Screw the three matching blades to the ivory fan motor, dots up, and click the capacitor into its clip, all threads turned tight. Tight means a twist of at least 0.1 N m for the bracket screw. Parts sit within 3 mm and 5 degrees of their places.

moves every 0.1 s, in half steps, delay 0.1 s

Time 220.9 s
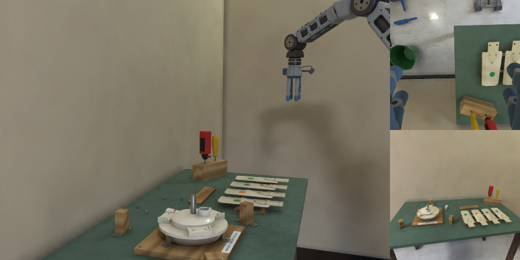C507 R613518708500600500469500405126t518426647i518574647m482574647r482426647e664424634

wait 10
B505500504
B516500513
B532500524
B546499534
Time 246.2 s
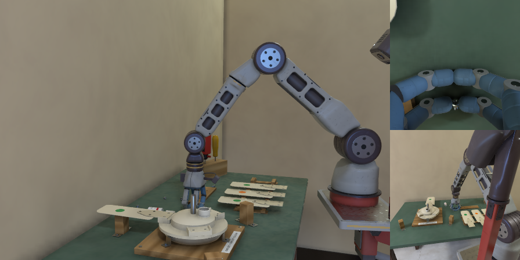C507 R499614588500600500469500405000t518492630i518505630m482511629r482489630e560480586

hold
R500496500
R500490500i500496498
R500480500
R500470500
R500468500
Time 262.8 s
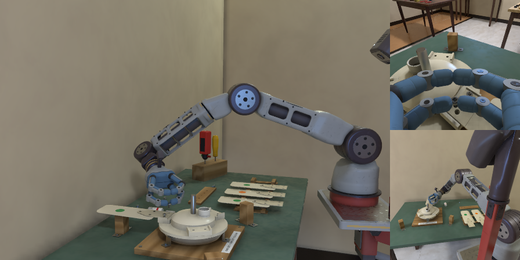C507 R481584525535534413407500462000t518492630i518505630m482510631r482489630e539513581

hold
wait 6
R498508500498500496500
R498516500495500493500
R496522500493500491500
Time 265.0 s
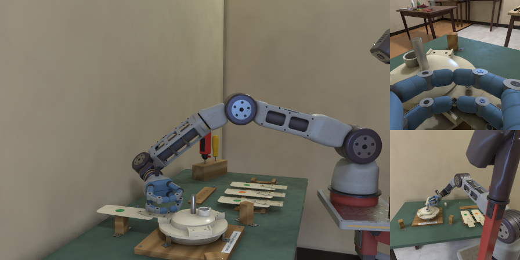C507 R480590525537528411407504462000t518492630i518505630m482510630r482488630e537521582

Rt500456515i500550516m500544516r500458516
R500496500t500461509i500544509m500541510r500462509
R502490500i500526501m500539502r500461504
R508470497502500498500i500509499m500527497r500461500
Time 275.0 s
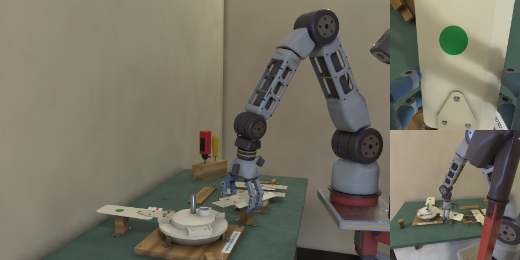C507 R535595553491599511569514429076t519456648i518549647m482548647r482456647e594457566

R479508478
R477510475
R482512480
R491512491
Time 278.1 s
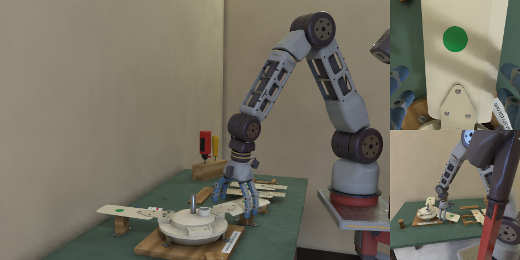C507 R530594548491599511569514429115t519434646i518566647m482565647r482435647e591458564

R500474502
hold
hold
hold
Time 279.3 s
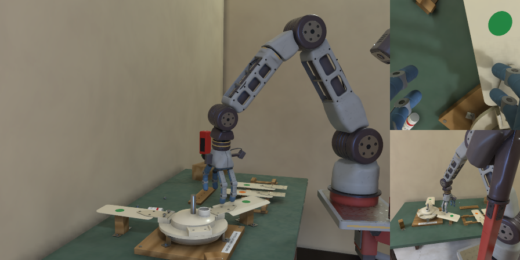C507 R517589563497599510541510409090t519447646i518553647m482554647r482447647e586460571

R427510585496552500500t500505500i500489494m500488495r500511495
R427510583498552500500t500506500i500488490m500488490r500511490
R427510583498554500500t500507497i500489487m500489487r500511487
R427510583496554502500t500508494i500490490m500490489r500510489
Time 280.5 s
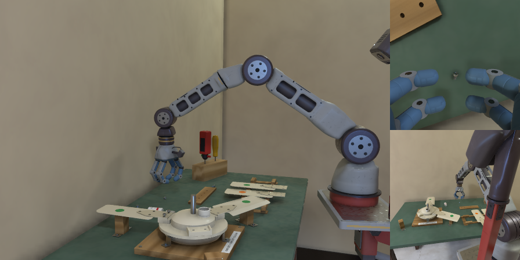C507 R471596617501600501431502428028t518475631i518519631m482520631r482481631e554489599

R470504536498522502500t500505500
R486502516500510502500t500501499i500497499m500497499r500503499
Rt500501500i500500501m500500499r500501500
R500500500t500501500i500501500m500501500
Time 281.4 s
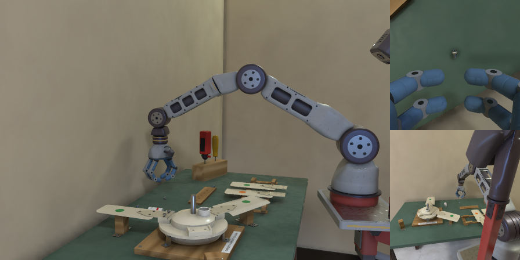C507 R465597623500600500421500439021t518481630i518518630m482518630r482482630e550497603

R516528478500504500500
R521538471500506500500
R524546467500506500500
R524546467500506500500
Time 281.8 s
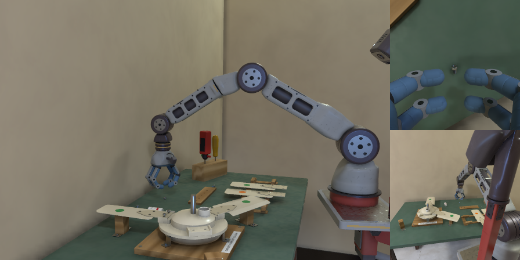C507 R469603618500600500419500442021t518481630i518518630m482518630r482482630e550496602

R519544476500506500500
R512538484
R505528491
R502520496
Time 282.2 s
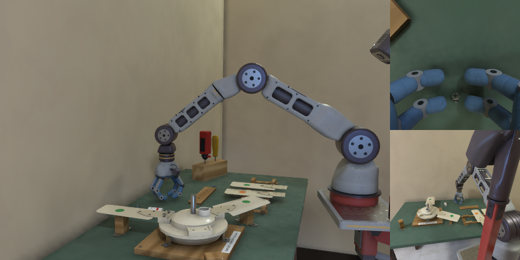C507 R472612614500600500417500444021t518481630i518518630m482518630r482482630e549496599

R500514500
hold
R500502500
hold
Ri500501501m500500501
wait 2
R500504500
R500506500t500501501
Rm500501501
hold
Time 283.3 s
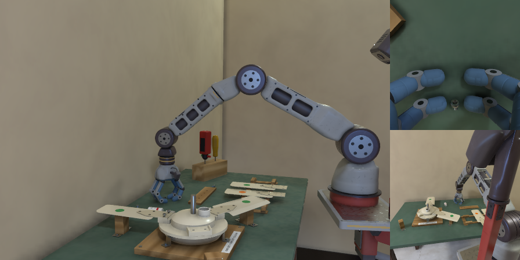C507 R472614614500600500417500444020t518482630i518518630m482518630r482482630e548497599

hold
R498506502t500500501i500501502
R498504502
Rt500499501
hold
Ri500502501
hold
Rt500501500i500499500m500499500r500501500
Rt500505500i500495500m500495500r500505500
R500504502
Ri500495500m500495500r500505500
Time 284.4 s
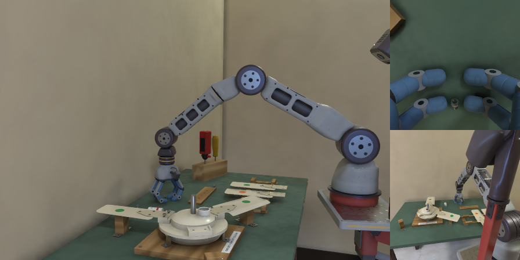C507 R472614614500600500417500444017t518484631i518517630m482517630r482483630e548497599

Rt500503500i500495500m500495500r500505500
Ri500496500m500495500r500505500
R500504500t500503500i500496500m500495500r500505500
Rt500503500i500496500m500501500r500499500
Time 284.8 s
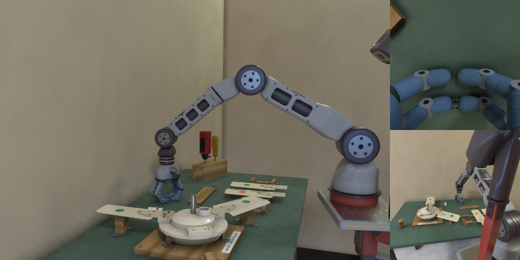C507 R472614614500600500417500444006t518488630i518511630m482512630r482488630e548497600

Rt500504500i500496500
Rt500504500i500496500
Rt500504500
Rt500499500i500500501
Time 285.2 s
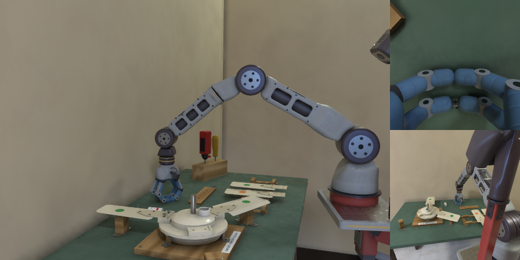C507 R472614614500600500417500444000t519493630i518507630m482512630r482488630e548497599

Rt500500499i500497499m500496499r500504499
Rt500501498i500495497m500495497r500506497
Rm500495498
hold
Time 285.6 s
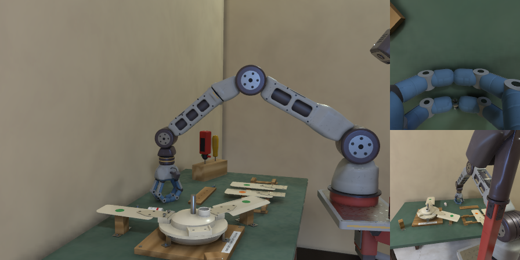C507 R472615614500600500417500444000t519493629i518505629m482511629r482489630e548498600

Rt500502499
hold
Rr500504499
hold
hold
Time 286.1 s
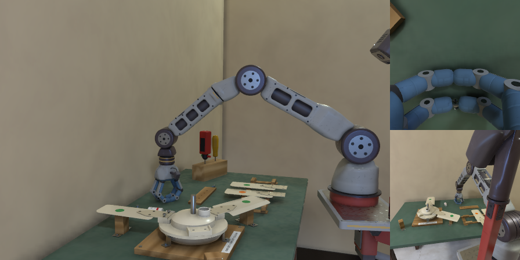C507 R472615614500600500417500444000t518493629i518505629m482511629r482489629e548498600

R500498500
R500492500
R500480500
R500470500
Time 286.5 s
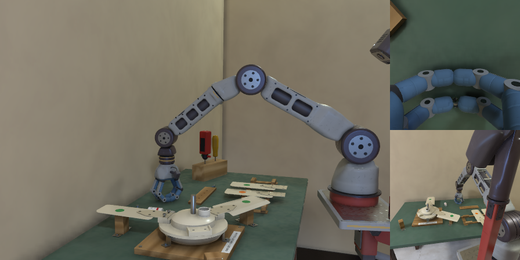C507 R472613614500600500417500444000t518493629i518505629m482511630r482490630e549497599

R500468500
R500474500
R500484500
R500494500
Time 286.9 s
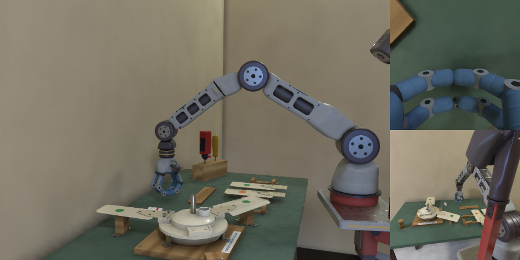C507 R472607614500600500417500444000t518493629i518505629m482511630r482490630e550494599

Rt500501500i500499500m500498499r500502499
hold
R502500498498500500500
R507496487494504499500
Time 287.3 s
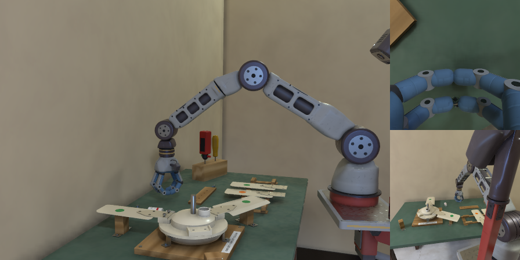C507 R472607614500600500417500444000t519492630i518506630m482511630r482489630e551494599

R515490472488506499500i500498499
R526482449475510497500
R538476429465516496500
R543472416459518495500
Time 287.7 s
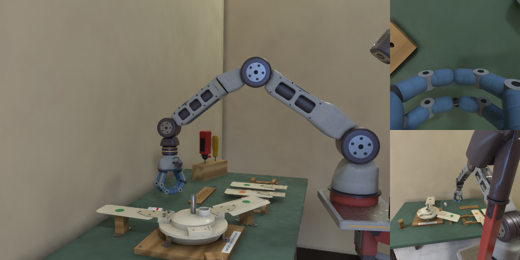C507 R476604605501599487414495450000t519492630i518506630m482511630r482489630e553491599

R546470410455520493500
R547470406453520491500
R549470406453520491500
R549470406455522491500
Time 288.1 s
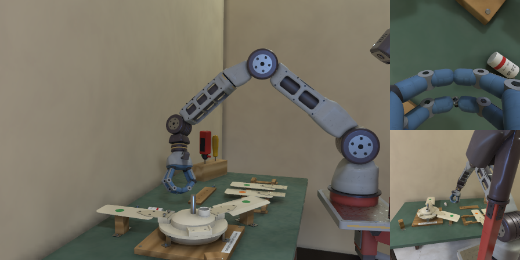C507 R486598585502590456407485466000t519492630i518506630m482511630r482489630e558484598

R550470408455522491500
R549470406454522489500
R549472406456522489500
R549470406458524489500
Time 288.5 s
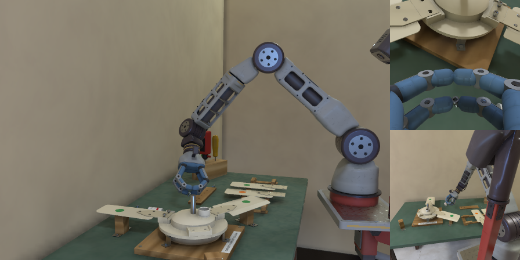C507 R496591564498572430402484487000t519492630i518506630m482511630r482489630e563478597

R549470406460524489500
R549470406462522488500
R549472406465522490500
R548474408467522492500
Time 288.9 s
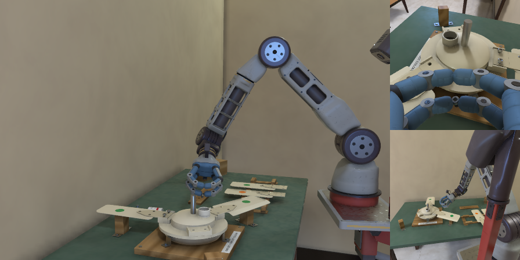C507 R506584544489551414401492508000t519492630i518506630m482511630r482489630e566474592

R544480414473518491500
R535496434481514492500
R523512457487510495500
R512520479492504499500
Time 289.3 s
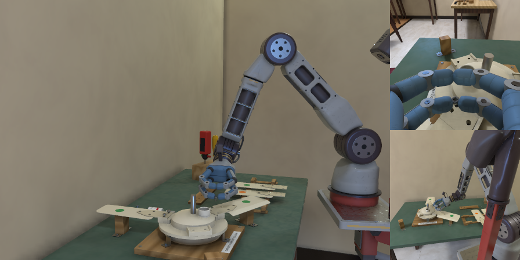C507 R515581527480536409402499522000t519492630i518506630m482511630r482489630e568472584

R505520493
R502512500
R500504500
hold
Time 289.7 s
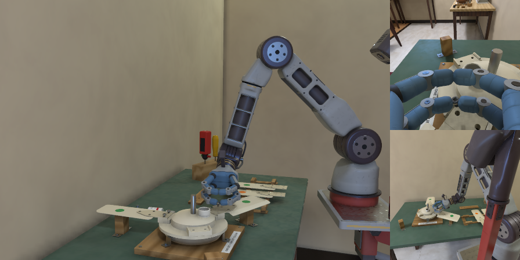C507 R516584525479534408403500523000t519492630i518506630m482511630r482489630e565475583

hold
R498506500500500498500
R498514502498500496500
R498520502496500496500
R498520502494500497500
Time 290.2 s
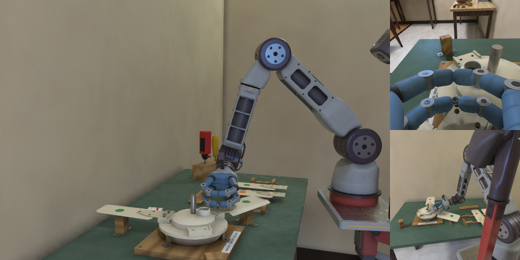C507 R515586526479533408403502523000t519492630i518506630m482511630r482489630e563476583

R498516502496500496500
R498512502
R498508500
R498508498
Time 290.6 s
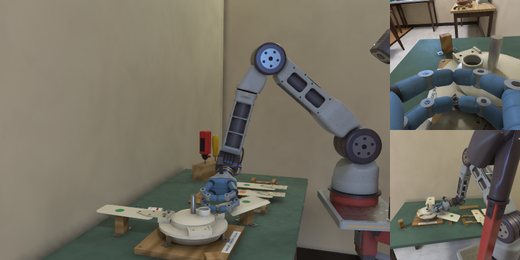C507 R515589526480531407403504522000t519492630i518506630m482511630r482489630e560480584

hold
R500504500r500502499
hold
R500504500
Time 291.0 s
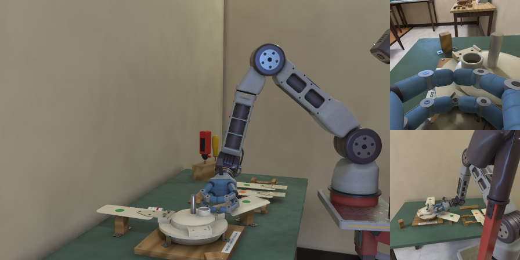C507 R515590526480531407403504522000t519492630i518506630m482511630r482489630e559481584

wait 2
Rt500500499i500500499m500499499r500501499
R500502498t500496500i500505500m500502500r500498500
Rt500491501i500511501m500506501r500494501
R500500500t500490501i500512501m500507501r500493501
R500494500m500508502r500492502
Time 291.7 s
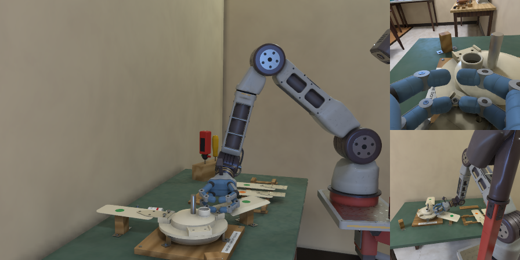C507 R515590526480532407403504522010t518486631i518512630m482513630r482487629e559481584

R498486500m500506501r500493501
R493476505501494508500r500497501
R485470512504488518500m500501500r500501500
R469476524510476535500m500499500r500501500
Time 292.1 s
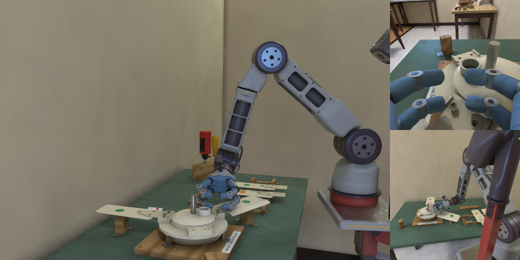C507 R514586527481531407402500520021t518481631i518518631m482520631r482480631e561479584

R454486536514462551500r500501500
R441500543519452562500
R437504546522446568500
R435508546522442570500
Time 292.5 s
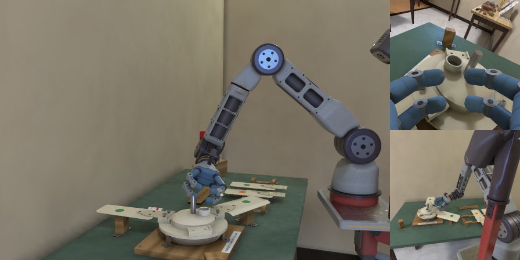C507 R504584534495538408408461489021t518481631i518519631m482519631r482481631e560480588

R435506548524440570500
R435506546526438569500
R437506546526436567500
R437508544528434563500
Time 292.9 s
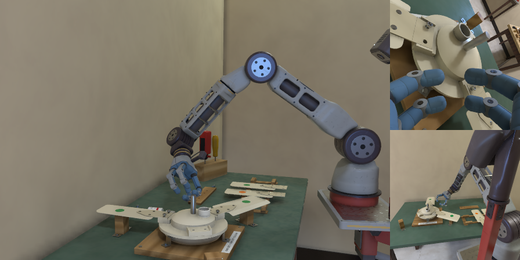C507 R490586545512557418454430445021t518481631i518519631m482519631r482481631e554487590

R437506544529432559500
R437504544531432555500
R437506544530430551500
R438506541532430547500
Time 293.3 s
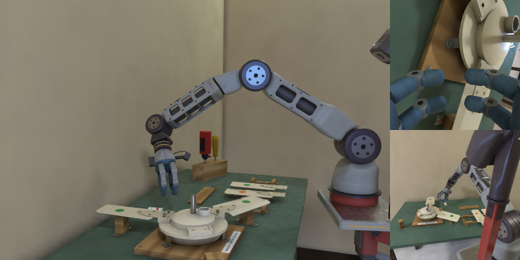C507 R477588555519579441519439423021t518481631i518519631m482519631r482481631e550494588

R438508541535430542500
R438506541536430536500
R438508541538428530500
R438508541539430526500
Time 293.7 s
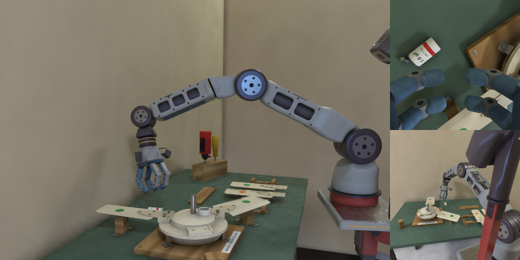C507 R463590565516595473572470437021t518481631i518519631m482519631r482481631e545502583

R440510539539432522500
R444510539540436515500
R448510536538442512500
R461508527529456507500
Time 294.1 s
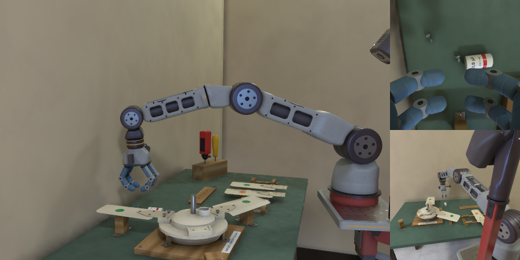C507 R451592575507599508597495475021t518481631i518519631m482519631r482481631e540512577

R476506515521472504500
R489502505510488503500
R496502502504496502500
hold
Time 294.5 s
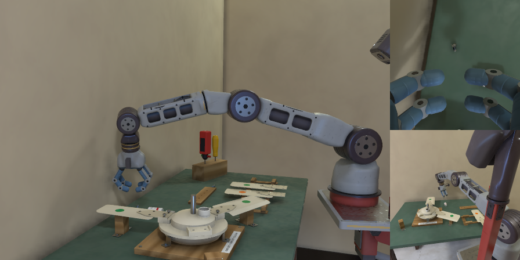C507 R446592579502598521600500493021t518481631i518519631m482519631r482481631e538518574

hold
hold
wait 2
R502500500
hold
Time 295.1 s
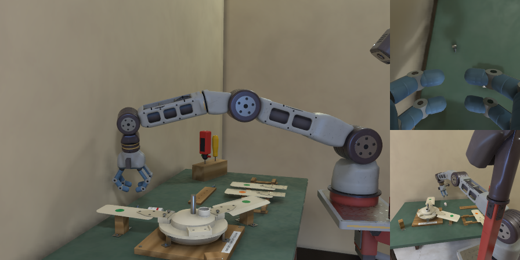C507 R446593579502598521600500493021t518481631i518519631m482519631r482481631e538518574

hold
hold
R501502508
R502504520500502502500
R502510536500504504500
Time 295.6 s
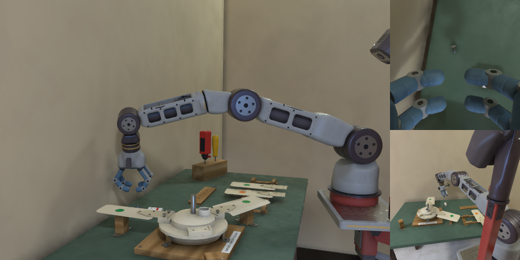C507 R446593580502598521600500493021t518481631i518519631m482519631r482481631e538517574

R504520548499504506500
R502534552499504506500
R504544550501504506500
R503554542
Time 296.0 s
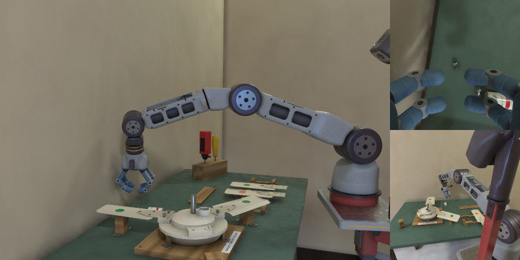C507 R447597589499598521599504490021t518481631i518519631m482519631r482481631e539513579

R502552536500502504500
R501550526500502504500
R502542516
R501534508
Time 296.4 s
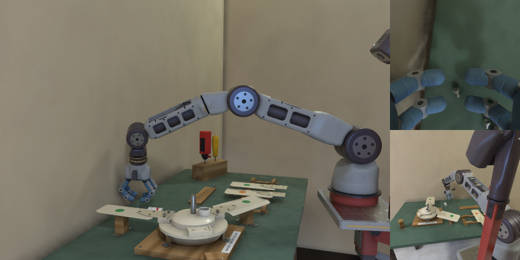C507 R447608597496598521599506488021t518481631i518519631m482519631r482481631e539515583

R498524504
R498512500
R500508500
hold
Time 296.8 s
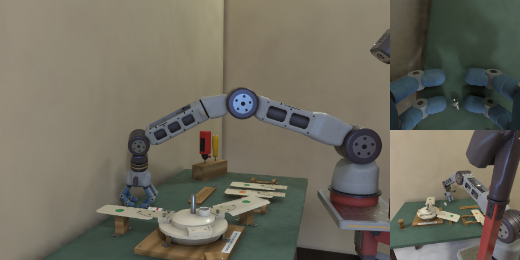C507 R447613598495598522599507488020t518482631i518519631m482519630r482481631e538517583

hold
hold
R498504502
hold
Rm500500502
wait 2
Rt500503500i500496500m500498501r500504500
Rt500504500i500495500m500496501r500505500
Rt500504500i500495500m500496501r500505500
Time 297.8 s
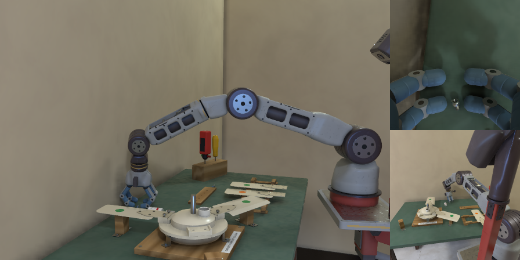C507 R447613598496598521599507488017t518484631i518517631m482517630r482483631e538517584

R500504500500502500500t500503500i500495500m500496501r500505500
R500504500t500503500i500495500m500496501r500505500
Rt500503500i500495500m500496501r500505500
Rt500503500i500495500m500496501r500506500
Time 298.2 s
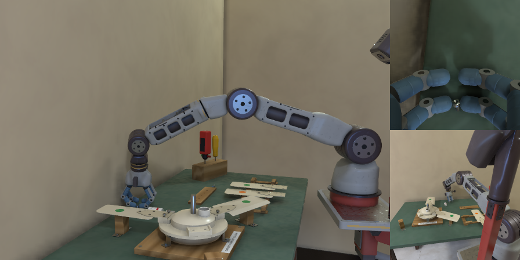C507 R447613598496598521599507488007t519488631i518511631m482513630r482488631e538517584

Rt500504500i500495500m500501501r500500499
Rt500504500i500495500m500501500
Rt500504500
Rt500504500
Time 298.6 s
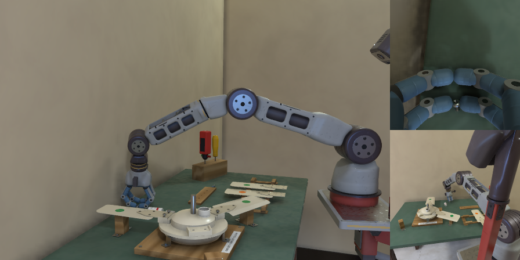C507 R447613598496598521599507487000t519492631i518506631m482513630r482488631e538517584

Rt500501499i500497498m500498500r500504499
Rt500500498i500496497r500504498
Rt500501498i500495497m500496500r500505499
Rr500504499
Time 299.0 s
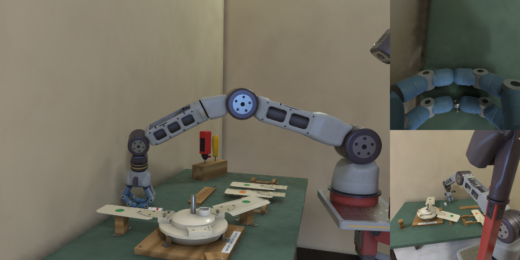C507 R447613598496598521599507487000t519492631i518505631m482513629r482490630e538517584

hold
hold
R500500500m500497499
R500494500
R500482500
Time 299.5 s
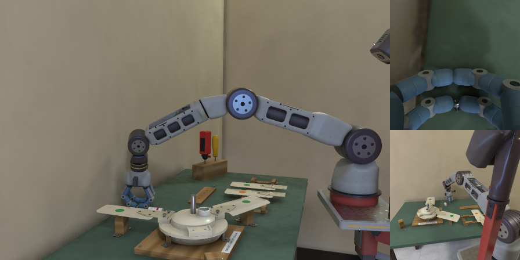C507 R447613598496598521599507487000t519492630i518505631m482512630r482490631e538517584

R500470500i500497498
R500466500
R500470500
R500484500t500501499
